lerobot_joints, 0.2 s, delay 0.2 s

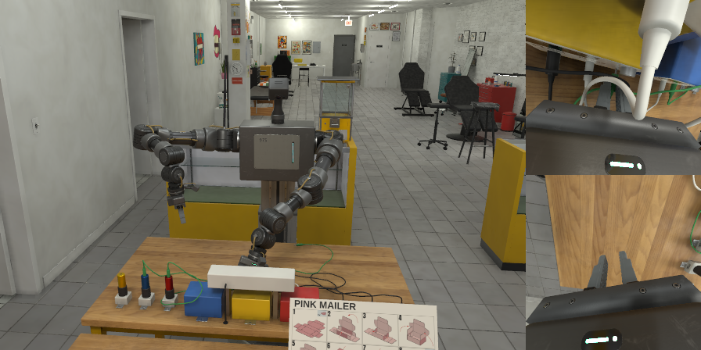R joints 109 63 -114 119 -75 11 35, 418 -387 203, -5 14 -99, 94 35 0, 22. L joints 71 -11 -99 35 -41 -10 136, 687 -90 36, 40 -32 -86, -1 -94 34, 10. Torso joints 840. Base. Camera 2124 99 943, -95 -8 -30, -8 100 0
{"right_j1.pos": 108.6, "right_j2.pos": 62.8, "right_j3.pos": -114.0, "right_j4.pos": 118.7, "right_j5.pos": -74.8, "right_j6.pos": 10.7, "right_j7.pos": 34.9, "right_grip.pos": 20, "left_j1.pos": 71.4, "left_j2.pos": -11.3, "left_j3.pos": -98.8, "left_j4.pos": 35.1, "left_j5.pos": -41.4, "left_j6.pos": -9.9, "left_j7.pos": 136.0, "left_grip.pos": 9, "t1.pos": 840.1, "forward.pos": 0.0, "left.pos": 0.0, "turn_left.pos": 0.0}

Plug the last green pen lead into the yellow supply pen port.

{"right_j1.pos": 108.3, "right_j2.pos": 62.5, "right_j3.pos": -114.2, "right_j4.pos": 117.8, "right_j5.pos": -74.6, "right_j6.pos": 10.9, "right_j7.pos": 34.3, "right_grip.pos": 20, "left_j1.pos": 70.8, "left_j2.pos": -18.1, "left_j3.pos": -101.1, "left_j4.pos": 18.2, "left_j5.pos": -40.5, "left_j6.pos": -0.7, "left_j7.pos": 131.1, "left_grip.pos": 0, "t1.pos": 840.1, "forward.pos": 0.1, "left.pos": 0.0, "turn_left.pos": 0.0}
